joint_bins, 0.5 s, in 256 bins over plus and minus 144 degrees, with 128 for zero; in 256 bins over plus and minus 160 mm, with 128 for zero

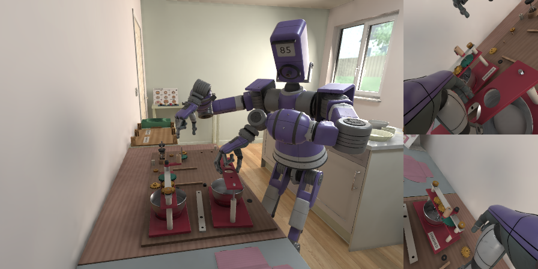R joints 84 51 -44 111 55 -94 44, 528 -225 274, 0 0 -100, 100 0 0, 49, tips 15 3 124, 14 90 125, 6 43 74, -10 40 66. L joints 98 34 -83 112 54 -69 40, 495 11 174, 8 10 -99, -78 62 0, 48, tips 15 -16 124, 24 -79 125, 6 -79 126, -10 -43 56. Torso joints 487. Base. Camera 1086 544 542, -62 -73 -28, -76 65 0

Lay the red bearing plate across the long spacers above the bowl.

128 128 128 128 128 128 128 129 128 128 128 128 128 128 128 128 128 128 128 128 127 128 128 128 127 128 128 90 127 128 127 128 128 128 128 128 128 128 128 128 128 128 128 128
